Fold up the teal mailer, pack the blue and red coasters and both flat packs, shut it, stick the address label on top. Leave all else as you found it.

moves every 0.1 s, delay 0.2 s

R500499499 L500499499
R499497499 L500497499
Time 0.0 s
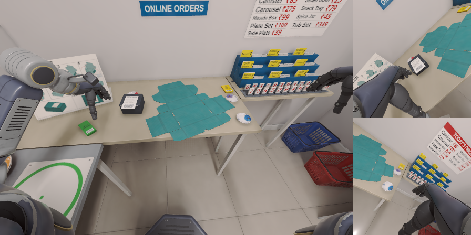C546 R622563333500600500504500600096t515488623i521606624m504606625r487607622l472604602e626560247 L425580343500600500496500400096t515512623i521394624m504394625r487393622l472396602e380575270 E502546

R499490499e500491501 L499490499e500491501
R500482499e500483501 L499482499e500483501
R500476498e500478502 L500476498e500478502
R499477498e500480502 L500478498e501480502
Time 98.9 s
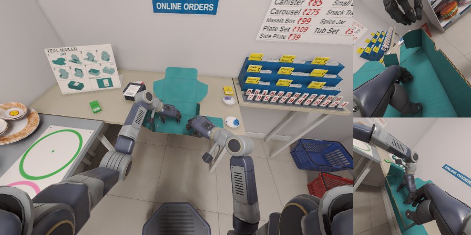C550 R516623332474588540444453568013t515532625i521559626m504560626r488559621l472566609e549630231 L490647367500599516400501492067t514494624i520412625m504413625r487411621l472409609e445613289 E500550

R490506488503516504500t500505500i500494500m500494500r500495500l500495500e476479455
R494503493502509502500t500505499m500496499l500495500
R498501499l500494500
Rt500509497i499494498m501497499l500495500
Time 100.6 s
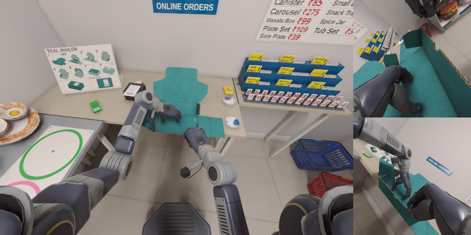C550 R511627325482584552470445578000t515542624i522552626m504549625r488551622l472553609e537620206 L490647367500599516400501492067t514494624i520412625m504413625r487411621l472409609e445613289 E500550

R501521513500501500500
R503508525
R503500529
R503499526
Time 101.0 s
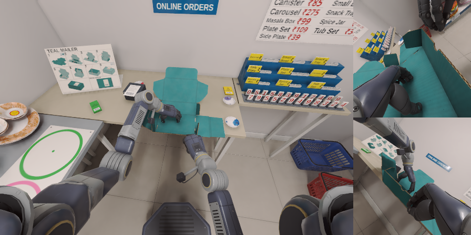C550 R511637326483583554475444579000t515542624i522552626m504549625r488551622l472553609e537619203 L490647367500599516400501492067t514494624i519411625m504413625r487411621l472409609e445613289 E500550

R502498524i499497499
R502496520
R502497515
Ri500497499
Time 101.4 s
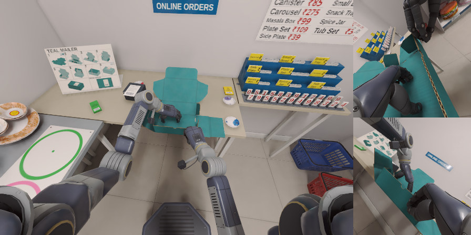C550 R512637337483583554475444579000t515542624i521552626m504549625r488550621l472553609e539625215 L490647367500599516400501492067t514494624i519411625m504413625r487411621l472409609e445613289 E500550

R500496498
R498488487
R497477486e490494489
R498465495
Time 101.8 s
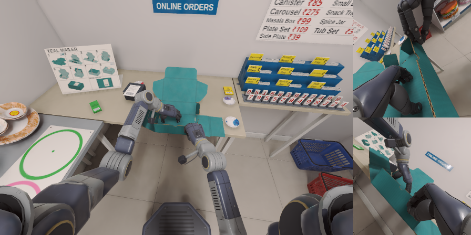C550 R512635340483583554475444579000t515541624i521551626m504549625r488547620l472553609e540626218 L490647367500599516400501492067t514494624i519411625m504413625r487411621l472409609e445613289 E500550

R502467507498497499500t501501500i499499499m500502500r500502500l500502500
R507481516494491497500t500494501i500507501m500508501r500508500l500507500
R510492521492487495500t500485501i501515500m499520503r500516501l499514500
R510496522492485495500t500483501i500517500m500514500r500513500l500517500
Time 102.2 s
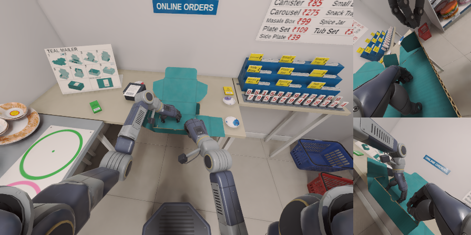C550 R512622336483583553473445579000t515541624i521551626m504550625r488551622l472553609e541627222 L490647367500599516400501492067t514493624i519411625m504413625r487411621l472409609e445613289 E500550

R510496521492485495500m501511499r500508499
R510496521492485495500r500506499
R510497522492485495500
R510497522491485495500
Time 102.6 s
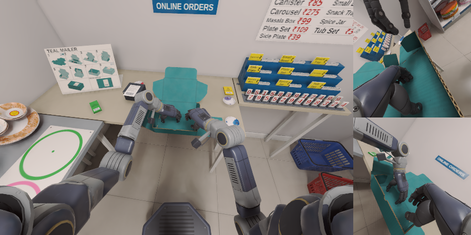C550 R516619344480590538453457577027t515525625i521568626m504567626r488566622l472571609e562630248 L490647367500599516400501492067t514494624i519411625m504413625r487411621l472409609e445613289 E500550

R510496523492485494500
R510497524493485494500e526471542
R510499528494485494500
R509501532496485493500
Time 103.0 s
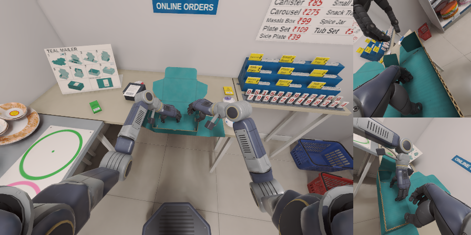C550 R521618353481596521432472568031t515523625i521570626m504570625r487570621l472572609e577620270 L490647367500599516400501492067t514494624i519412625m504413625r487411621l472409609e445613289 E500550

R509502535497485492500
R510503536497485492500
R510503536497485493500
R510503536497485492500
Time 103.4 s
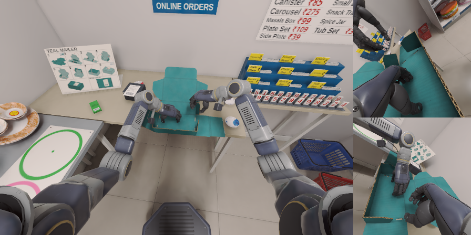C550 R526618366488599510416485551031t515523625i521570626m504570625r488570621l472572609e583605288 L490647367500599516400501492067t514494624i519412625m504413625r487411621l472409609e445613289 E500550

R508503527498489494500
R503502512500495497500
L497519496498501499500
hold
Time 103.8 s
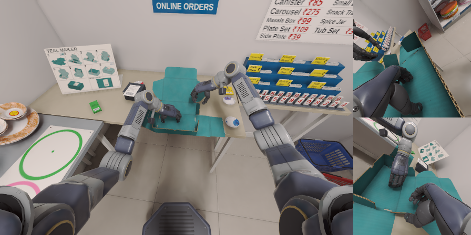C550 R530619380497600504405496532031t515523625i521570626m504570625r487570621l472572609e578589302 L490647367500599516400501492067t514494624i519412625m504413625r487411621l472409609e445613289 E500550

hold
hold
hold
hold
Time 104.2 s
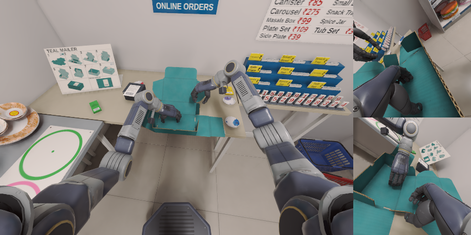C550 R531619381498600505405496531031t515523625i521570626m504570625r488570621l472572609e578589303 L490647367500599516400501492067t514494624i519412625m504413625r487411621l472409609e445613289 E500550

hold
R497509503499499500500t500504499i500498500r500495500l500495500
R495518506498499500500t501512498i500494499m500497500
R496520505497500499500t500505500i500496500r500498500l501497500
R498519503t501506498i500496499m500498499r500499500l501499500
R499519501498500499500t501515495i500491497m500495498
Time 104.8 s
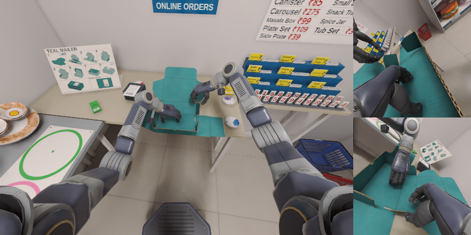C550 R530623382498600503405497531025t515528624i521568625m504569625r488566621l472568609e576589304 L490647367500599516400501492067t514494624i519412625m504413625r487411621l472409609e445613289 E500550

R499518501498500499500
R499510501499500499500t501511496m500496499
Rt499486505i500507503m500501502
Rt499481505i500508503
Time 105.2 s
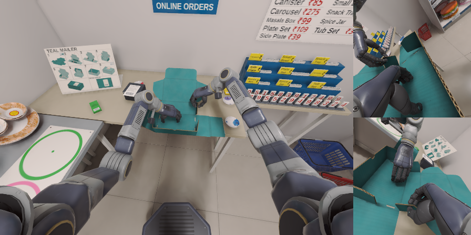C550 R530631382499600500405499531003t516542620i521558623m504563624r488566621l473568609e573590304 L490647367500599516400501492067t514494624i519412625m504413625r487411621l472409609e445613289 E500550

Rt499486504i500507502m500499501r500496500l500496500
R499501501t500497501m500495500l500495500
Rm500495500r500496500l500495500
Rm500495500r500496500l500495500
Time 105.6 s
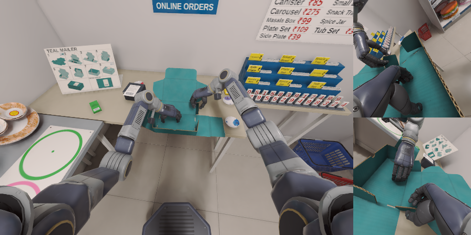C550 R530631382500600500405500531022t515528625i521566626m504564626r488565621l473566609e573590304 L490647367500599516400501492067t514494624i519412625m504413625r487411621l472409609e445613289 E500550

Ri500499500m500495500r500496500l500495500
Rm500495500r500495500l500495500
Rm500495500r500495500l500495500
Rt500504499i500499499m500499499r500497500l500499500
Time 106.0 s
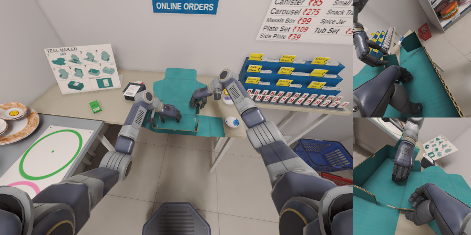C550 R530632382500600500405500531018t515529625i521566626m504557626r488559621l473559609e573590304 L490647367500599516400501492067t514494624i519412625m504413625r487411621l472409609e445613289 E500550

Rt501516496i500492498m500498498r500498500
Rt502526491i499487496m500495497r500497499
R499501499t503531487i499485495m500493497r501495498
R497501492503499499500t503525489m500491496r501492497l500499500
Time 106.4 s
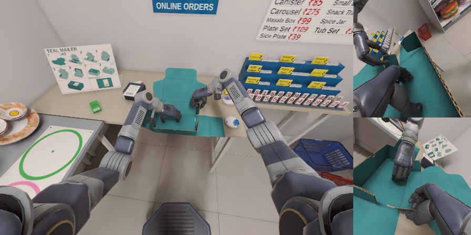C550 R530632382500600500405500531011t515532624i521563625m504553624r487556622l473556609e573590304 L490647367500599516400501492067t514494624i519412625m504413625r487411621l472409609e445613289 E500550

R494503484507498497500m501487494r502490496l500498500e514519483
R492506480509498497500i500495499l500497500e516522479
R492508479508498497500t503523489i500494498m501487494r501493497
R492511481508499497500i500493498r500495498
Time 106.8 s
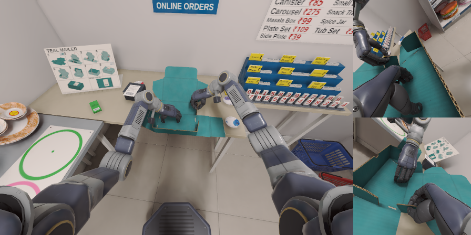C550 R529632380501600504404500529000t515540623i520552621m503555625r487558622l472556609e576594300 L490647366500599516400501492067t514494624i519412625m504413625r487411621l472409609e445613288 E500550

R492513483508499498500t503524489i500492497r500497499l500499500
R494514486507498498500
R495514490505499499500t503524489i499490495m502488495l500499500
R497513495
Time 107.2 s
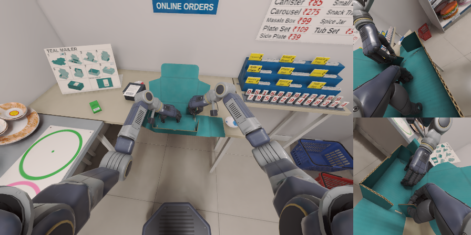C550 R525635371505598520403500525000t515540623i521553623m503552624r488553620l472554609e580604291 L490647367500599516400501492067t514494624i519412625m504413625r487411621l472409609e445613289 E500550

R499513499
R500510501499500499500
hold
hold
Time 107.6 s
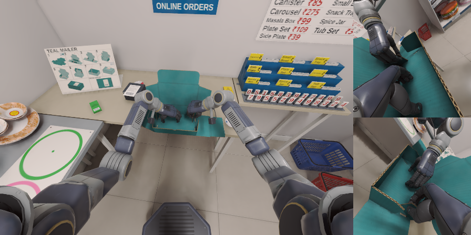C550 R523639369505597526403499524000t517540623i520553623m507551624r488551620l472553609e580608287 L490647367500599516400501492067t514494624i519412625m504413625r487411621l472409609e445613289 E500550

L497500496m500499500
L497482495497499499500t501501500i502500500m500498500l500499500
R502506501 L498469497499497498500t501503500i501499500m500498500r500499500
Rt501523490i500488495m498490495 L498465496501496499500t500497500i500504500m500504500r500504500l500504501
